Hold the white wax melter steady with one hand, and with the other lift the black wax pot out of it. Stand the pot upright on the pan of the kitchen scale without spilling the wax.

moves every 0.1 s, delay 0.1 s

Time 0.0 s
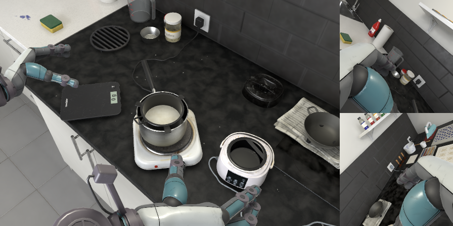C551 R521624317538542582590505456119t521486652i530630654m506630655e489625174 L430654419588535533535501406119t521513652i530370654m506370654e298674425

hold
Ri499500500m500498500
Ri497500500m500476498
Ri494500500m501446482
Ri493500499m502434454
Rm502453449
Rm502480464
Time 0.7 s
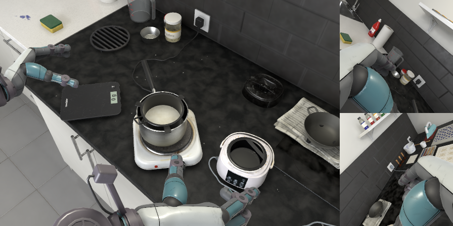C551 R521624317538542582590505456094t521486652i524628654m507574634e489625174 L430654419588535533535501406119t521513652i530370654m506370654e298674425

hold
Rm500499492
Rm500500494
Rm500500496 Li499500500m500502500
Li497500500m500524498
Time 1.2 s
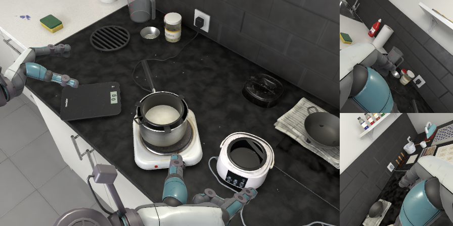C551 R521624317538542582590505456083t521486652i522625654m508554594e489625174 L430654419588535533535501406119t521513652i530370654m506370654e298674425

Li494500500m500554482
Li493500499m502566454
Lm503547449
Lm502519464
Lm501505486
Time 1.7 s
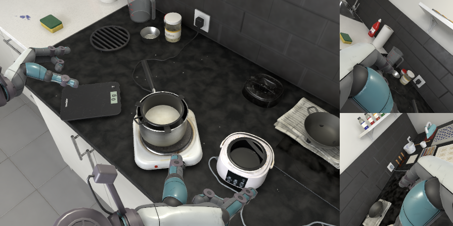C551 R521624317538542582590505456083t521486652i522625654m508554593e489625174 L430654419588535533535501406086t521514652i522374654m508441612e298674425

Lm500502492
Ri499499500 Li499501500m500500494
R503502502500499500500t500503501i499496500 L502499499501501501500t500497501i499504501
R507505504499497500500t500507501i500493500 L504498499503502503500t500493501i500506500
R513509507498494499500t500510501i500494499 L509497498506505506500t500490501i500507499
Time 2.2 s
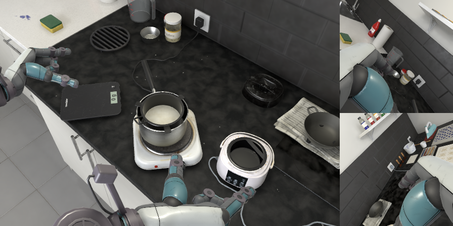C551 R521624317538542582590505456080t521487652i521621655m508554593e489626174 L430654419588535533535501406081t521513652i521379655m508445593e298674425

R519513511498491499500t500511501i500493499 L514496496509507508500t500489500i500508499
R524517514498489499500t500510500i500499499 L517495495511508510500t500490500i500508499
R528519516498487499500t500505500i500497500 L518495495512509510500t500490500i500509500
R530520518497486498500t500504500i500498500 L519494495513510511500t500490500i500510495
R530520518497486498500i500496500 L519494494513510511500t500491499i501511490
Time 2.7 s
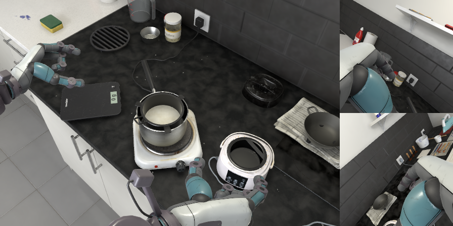C551 R531632323525546585596502471061t522502653i521613655m508554593e495635173 L437652417585544529522521405058t522497653i521392654m508445593e301672426

R530520518497486498500t500507501i501492501m500500497 L520494493512510511500t500490493i502510485e509490500
R531521518498486498500t500499500i499500500m500501500 L521495493511510510500t502488485i503509486e509490500
R531521519498486498500t500500499i500503500m500500501 L522495493512510510500t502490482i502508491
R531520519498486498500 L523496493512510511500t502493487i502509496
R530520519497486498500 L525496493511510511500t500494494i501510499
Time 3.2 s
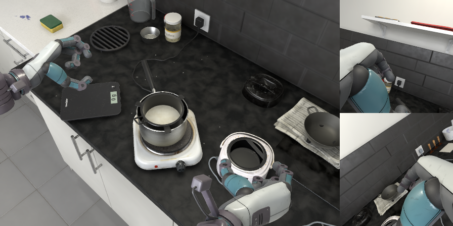C551 R546643333504551586600498497057t522504654i521610655m508555592e500642176 L448650414580555525498544410031t524478639i525410636m508445593e306667426

R530521519497486498500 L526495492511509511500t500492498i501510500
R530520519497486498500 L529496491511510511500t500491499i501505500
R531520519498486499500 L531496490511510512500t500493500i500503500
R531520519498487499500 L534497490510510512500t500493500e527483499
R531520519498487498500 L537498488510510512500t500502500i500502500e530481498
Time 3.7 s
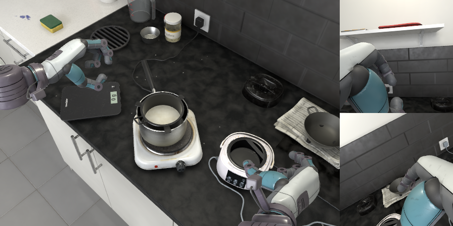C551 R559653342486556581598496520058t522505653i522611655m508554593e505640184 L460648410572565524474557422015t524468633i526421635m508445593e317662427

R531520519497486498500 L542499486509510512500t500498498i501508497m500500497e536481497
R530520519497486498500 L548501484507509512500t501500500i500501500m500500501
R528520519498487498500 L552503484505508512500t500497501m500500501
R526520518498487498500 L554505484503507511500t500500501i500498501
R522520518497487498500 L554506483501506510500t500495498i501505498m500500497
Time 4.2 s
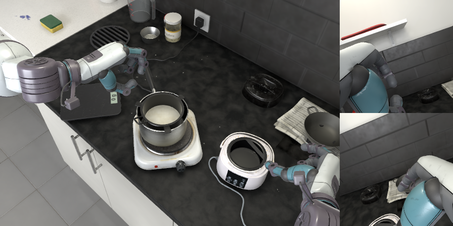C551 R575666353466562571589495546058t522505653i522611655m508554593e515646201 L485649402558578524446558439009t524464633i526424635m508446593e338652425

R518521518497486498500 L554507482500505509500t500499500i500499501m500501500e554486485
R515521517497486498500 L554509483500504508500t500498500m500500501
R512522516497487498500 L554512483500504508500i499496501
R508520514497488498500 L550514484500504508500
R503517512498489499500e507516528 L541513487500503506500
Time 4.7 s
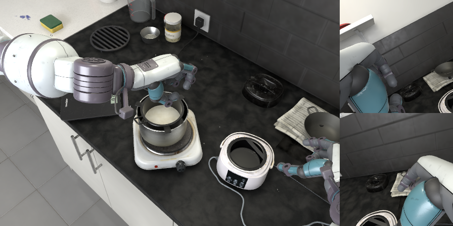C551 R583677361452567556574497567058t522505653i522611655m508554593e522654221 L513654393545587520431548445007t524462633i526423636m508446593e367645417

R499513510498491499500e508528522 L534512490501502505500
R498512508498492499500e509537521 L530511491500502505500
R499512506498493499500e508540521 L529511491500502504500e517501490
R499512506498493499500e506540522 L527512492500502504500e525501486
R498511506499493499500e504540524 L525511492501502504500
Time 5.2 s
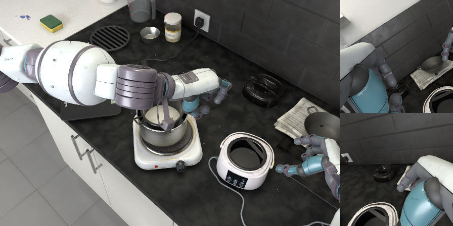C551 R583685366444570544561499579058t522505653i522611655m508554593e526669234 L531661387536592518423540449007t524461633i526422635m508445593e385645408

R495510507499493499500e502542527 L523512492501502504500
R496507506499494499500e500541530 L521509494500502503500
R497508503499495500500e498535526 L516509495
R499505500e498520514 L508504498500501501500
R500501499 L502501499
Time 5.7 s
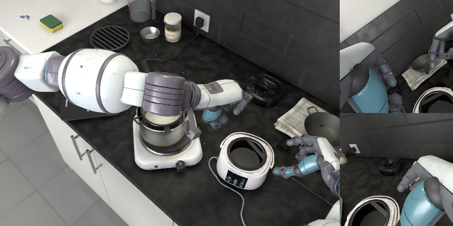C551 R581691368441572537552500585058t522505653i522611655m508554593e527690247 L542666383530594517419534452007t524461633i526422635m508445593e397646401

hold
hold
hold
R500500501
R500500501 L501501500
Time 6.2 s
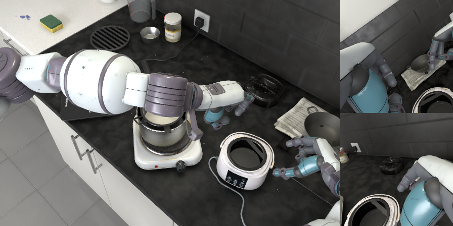C551 R581691368440572536552500586058t522505653i522611655m508554593e527691249 L543666383529594517419534453007t524461633i526422635m508445593e397646401

R499499501
L500500500
R500500501
hold
hold
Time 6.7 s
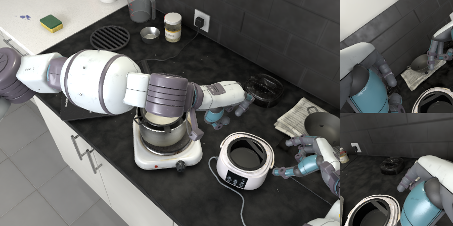C551 R581691369440572536552500586058t522505653i522611655m508554593e527691249 L543667383529594517419534453007t524461633i526422635m508445593e398646401

Le497490498
L500500500e494477494
Le492471492
Le492472491
Le493472489
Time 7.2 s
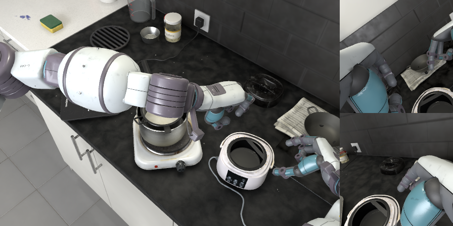C551 R581691369440572536552500586058t522505653i522611655m508554593e527691249 L543667383529594518419534453007t524461633i526422635m508445593e396639399

Le493472488
L500500500e495477489
hold
hold
hold
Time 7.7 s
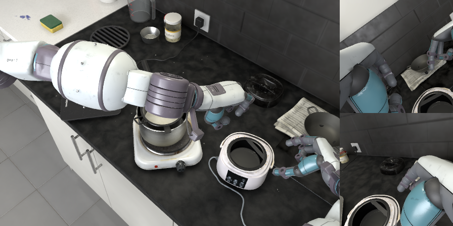C551 R581691368440572536552500586058t522505653i522611655m508554593e527691249 L543667383529594518419534453007t524461633i526422635m508445593e393627394

hold
hold
R494504503 L501508498499500501500e505511504
R488509508e501501492 L503518497498500503500e510522507
R485515512e501500488 L506533496497500506500e515524504
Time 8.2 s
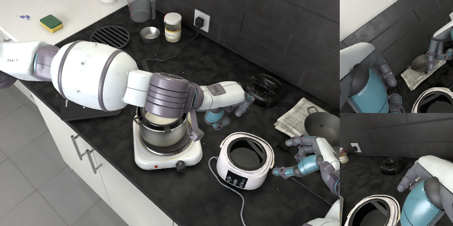C551 R580692369440572536552500586058t522505653i522611655m508554593e527691249 L543667382529594517419534453007t524461633i526422635m508445593e393629394

R484517513e501499488 L509541494496500508500
R485519510e501500489 L509545492495500508500
R487518508500500500500e500499490 L508544492495500508500
R492517505e500498492 L507542494496500507500
R496517503e500497493 L506539495497500506500
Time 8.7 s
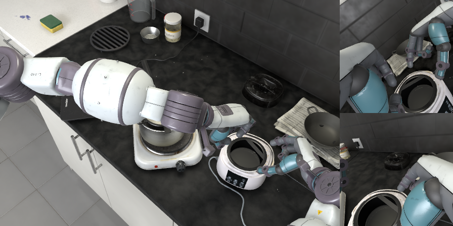C551 R572701375440572536551500586058t522505653i522611655m508554593e527691243 L546688379516598509415519451007t524461633i526422635m508445593e402640394

R500514501e500497495 L505536495497499505500
R500511500e500498496 L504531496498499504500
R500507499 L502527498499500502500
R500505499 L501522499499500501500
Rt499500501 L500516500
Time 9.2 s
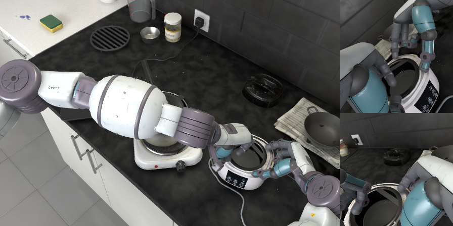C551 R571707375440572536551500586058t522505653i522612655m508554593e527690241 L548706376508600505414510449007t524461633i526422635m508445593e408649393

L501509500
L500503500
Rt498499500i499499500 L500502500
R500503501t499501500i500498500
Rt499505500i500494500m500500497 Lt500501501
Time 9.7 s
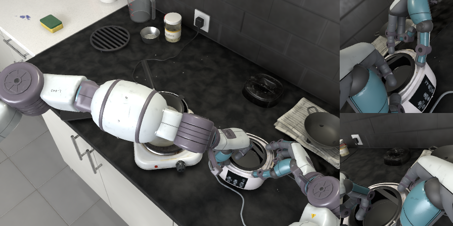C551 R571707375440572536551500586057t523506654i522612655m508554593e527690241 L548711376508600504414509449006t524461632i526422635m508445593e409651393

Rm500499496 Lt500499501i500501500
Rm500500496 Lt500495501i501505500
Rm500500496 Lt500496501
Rt498502500i500496501m500500496 Li500505500
Rt498500500i500498501m500500496 Lt500501500i500505500
Ri500499500 Li500501500
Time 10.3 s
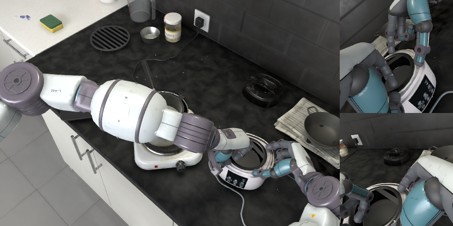C551 R572707375441572536552500586054t523508654i521611655m508554587e527690241 L548711376508600504414509449001t524457633i527427635m508445593e409651393

Rt498499500m500501500 Lt500499499i500502499m500500498
Rt498501500i500498500 Lt500497499m500501496
Rt498500500m500500501 Lt500496499i500503499
R500502501t498499500i500499500m500500501 Lm500500496
R500501501m500500502 Lm500500496
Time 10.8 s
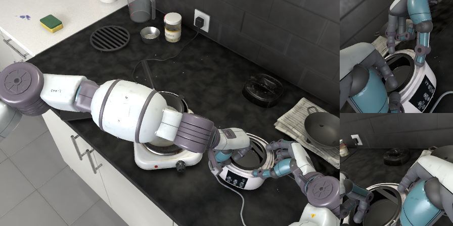C551 R572707375441572536552500586055t523508654i521611655m508555585e527690241 L548711376508600504414509449001t524458633i527428635m508446590e409651393

Rt498498500i500501500m500500502
Rm500500503 Lm500500497
Ri500499500
R500501500t499501499i500497500
Rt499504500i500494501m500500499
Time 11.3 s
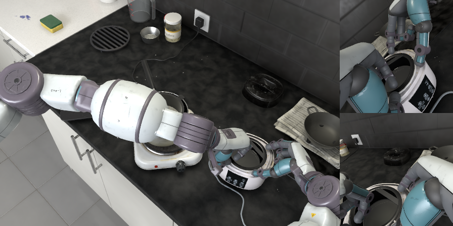C551 R571707375440572536551500586056t522507654i521611655m508555589e527690241 L548711376508600504414509449001t524458633i527428635m508446584e409651393

Rt499503500i500496501m500500496 L500501501
Rt499501500i500497500 L500500500m500500501
Rt499499500i500498500m500500498 L499499500
Rm500500501 L499498500
Rt499499500i500499500m500500502 L499497500t501496499i501505498
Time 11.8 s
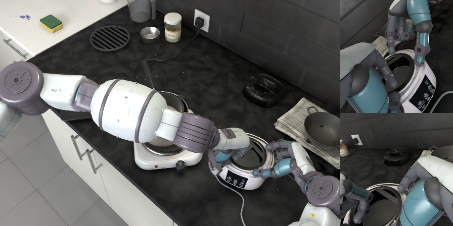C551 R571707375441572536552500586054t522508654i521611655m508555585e527690241 L548710376508600504414509449000t524457633i527428635m508446585e409650393

Rm500500503 Lt501496499i501505498m500499499
Rt499498500 L500497499t501495498i501505498m500499498
Ri501500500m500500502 Lt500496499i500503499m500499497
Rm500500502 L500498500t500496499i500503499m500500497
Lt500495499i500504499m500500497
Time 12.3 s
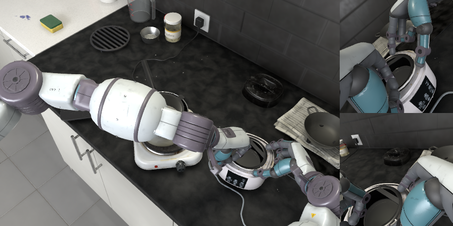C551 R571707375440572536552500586055t522507654i522611655m508554589e527690241 L547709376508600504414509449000t525453632i528433634m508445582e408650393

Rm500500502 L500499501i501504498
L500498500t501495498i501505498m500499498
Ri499500500 L499497500t501494498
L499495500
Rt499498500 L500492501501500498500i501506497
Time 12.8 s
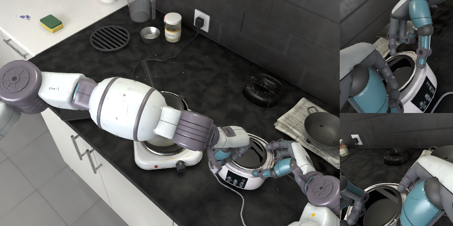C551 R571707375440572536552500586056t522507654i522611655m508554591e527690241 L547708376508600504414509449000t525452633i528433634m509444579e408649393

L502490501503500496500
Rt499499500i500499500 L503490501504500494500
Rt499501500i500497500m500500499 L504491501503500494500
Rt499503500i500496500m500500497 L503494502502501496500
Rm500500496
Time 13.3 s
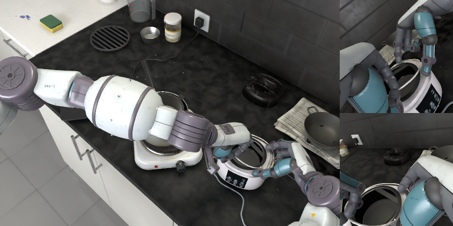C551 R571707375440572536551500586056t523507654i521611655m508554591e527690241 L549703377516598509415518450000t525451633i528434635m509444579e406647394

Rt499502500i500497501m500500496 L500500500
Rt499500499i500498500m500500498
Rt499500500i501499500
Rt499499500m500500502
L500500500
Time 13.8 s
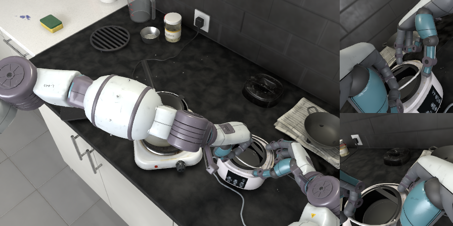C551 R572707375441572536552500586055t523507653i521611655m508555586e527690241 L549703377516598509415519450000t525451633i528434635m509444579e406647394

Rt499499500i500499500m500500503
hold
Ri499500500m500500502
L500500500
Rt499498500m500500501
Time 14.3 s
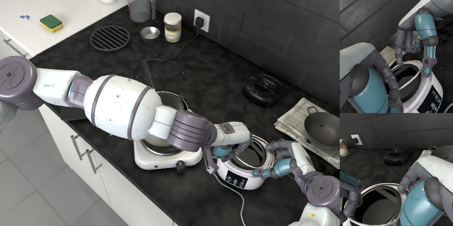C551 R571707375440572536552500586055t523507654i521611655m508554590e527690241 L549702377516598509415519451000t525451633i528434635m509444579e406647394

Lt500498499i500503498
Rm500500501 Lt500501500i500501500
Ri501500500 Li500499500
Lt500501500
Lt500501500i500498500
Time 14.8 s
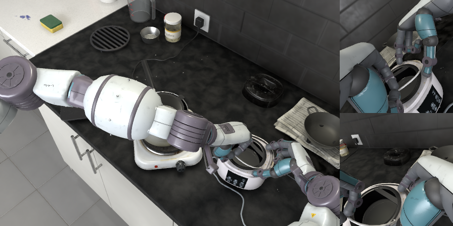C551 R571707375440572536551500586056t523507654i521611655m508554591e527690241 L549702377516598509415519451000t525452633i528433635m509444579e406647394

Lt500502500i500498500
Lt500505500i499494500m500501503
Lt500508500i499491500m500501507
Lm500500507
Lm500500507
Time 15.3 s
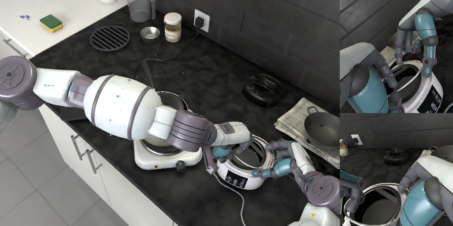C551 R571707375440572536552500586056t523507654i522612655m508554591e527690241 L549702377516598509415519451001t525457633i527427635m509445582e406647394

Lm500501506
Lm500501505
L500503500m500500503
L501508501m500500502
L502512501
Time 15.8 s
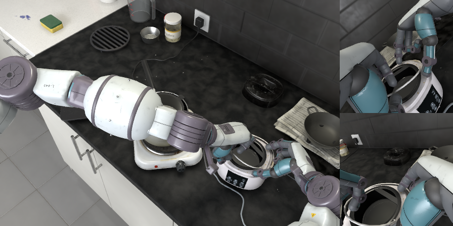C551 R571707375440572536551500586056t523506654i522612655m508554591e527690241 L549703377516598509415519451007t524461633i527423635m509446592e406647394

L503512501
L502509501
L501505501
hold
hold
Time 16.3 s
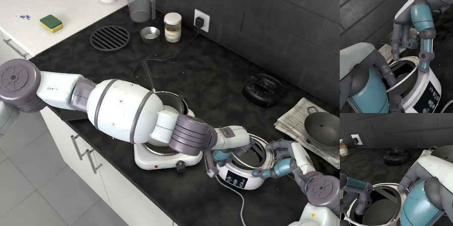C551 R571707375440572536551500586056t523506654i522612655m508554591e527690241 L550708377516598509415519451007t524461633i527423635m509446593e407649395

hold
Lt500497500i500503500
R500501500 Lt500495500i500505500
hold
Lt500497500i501505500
Lt500498500i501505500
Lt500498500i501505500
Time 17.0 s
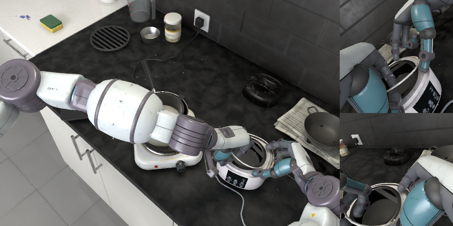C551 R571707375440572536551500586056t523506654i522612655m508554591e527690241 L550708377516598509415519451000t524457633i527428635m509446593e407649395

Lt499497500i500505500
Lt500496500
Lt500496500
Lt500496500i500501500
Lt500496500
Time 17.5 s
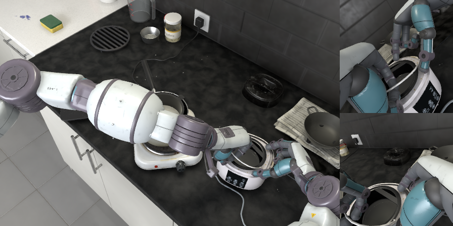C551 R571707375440572536551500586056t523506654i522612655m508554591e527690241 L549708377516598509415519451000t524452633i528434636m509446593e407649395

R500502500 Lt500499499i500502499
L501498501501500499500i501503499m500500497
L504494502502500497500t501499499m500501496
L507489504503500494500m500500496
L511486507505500491500t500498499i500502499m500500496
L514485509507499489500
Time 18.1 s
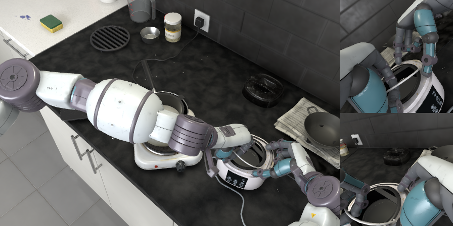C551 R572707375440572536551500586056t523506654i522612655m508554591e527690241 L551706378519597511416522451000t524452633i528435636m509446590e407649394

L517488510508499487500
L518491510507500487500m500500499
L516494509507501488500
L513494508505500490500
L509491505504500493500t500498499i500503498
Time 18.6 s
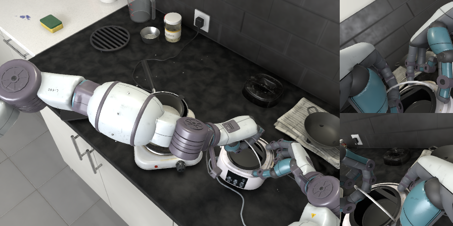C551 R572707375440572536551500586056t523506654i522612654m508554591e527690241 L560698384540588524424547455000t524451633i528436635m509446586e407650394

L505484502503500496500t501496498i501504497m500499498
L501479500502500497500t501495498i501505497m500500497
L499476500m500500496
L499474500501500499500m500500496e497485496
L500472500500500499500t501494498i501504498e498484495
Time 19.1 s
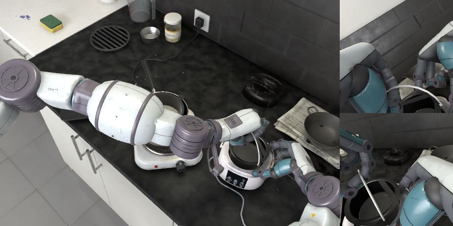C551 R572707375440572536551500586056t523506654i522612654m508554591e527690241 L563690385547584528428555458000t524451633i528437634m509446583e407648394

L500472499500500499500m500499498
L500476500m500499498
L500483500i501505497
L500490500
hold
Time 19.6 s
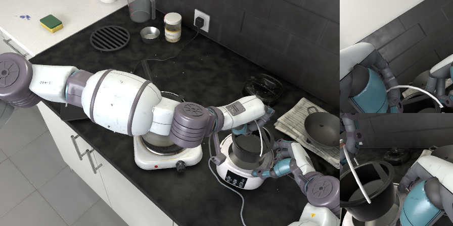C551 R571707375440572536551500586056t524506654i522612655m508554591e527690241 L563678385548583528428556458000t524450633i529437635m509444579e406642392

L500499500
hold
hold
R502494498t497498499i499500500 L497495501
R504485496500501500500t497494500i499504501m500500501 L494490503
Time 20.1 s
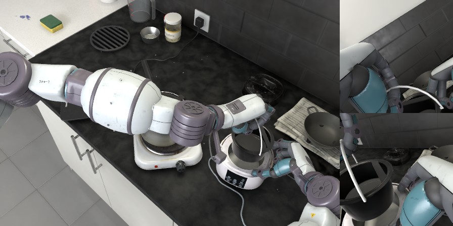C551 R571707375440572536551500586057t524506654i522612655m508554591e527690241 L563676385548583528428556458000t524450633i529437635m509444579e406641392

R506477493500502500500t499490500i500508500 L489482505
R506473488500504500500t500491500i500508500m500500501 L484476507
R507472482500507500500m500500501 L480469509500499499500
R508473477500510500500e499491472 L477467510
R509475473500512500500e498492466 L473464513500499500500e474488513
